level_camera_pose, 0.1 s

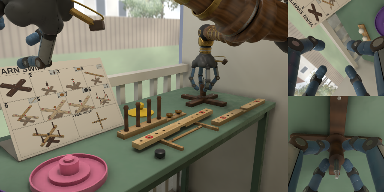R 314 301 1335, 0 100 0, -100 0 -7, 45, tips 0 -33 179, 32 0 179, 0 32 179, -32 0 178. L -260 25 517, -64 58 50, 54 81 -24, 70, tips 0 45 179, 45 0 179, 0 -45 179, -45 0 179. Base. Camera 382, 0 25 97, 100 0 0
R579575584500600500400500493045t500500500i500500500m500500500r500500500 L435506379436558550554581476070t500500500i500500500m500500500r500500500 B500500500

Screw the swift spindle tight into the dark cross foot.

R578575584500600500412500453045r499500500 Lt500500501
